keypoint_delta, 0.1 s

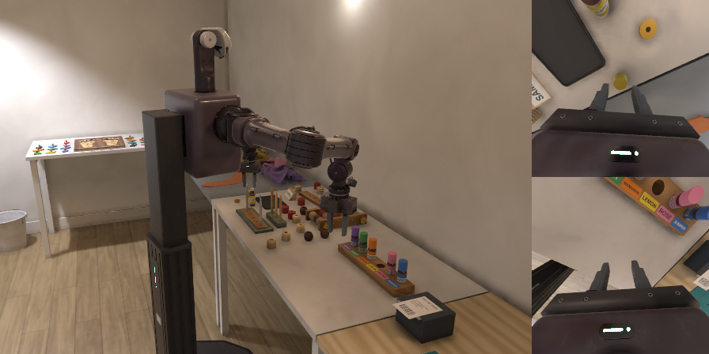R 236 619 1382, 0 100 0, 83 0 -56, 40. L -86 745 2239, 0 100 0, -98 0 21, 41. Base. Camera 809, 0 30 95, 100 0 0

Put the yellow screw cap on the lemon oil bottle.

R500500500 L500516499500500500500500500 B500500500
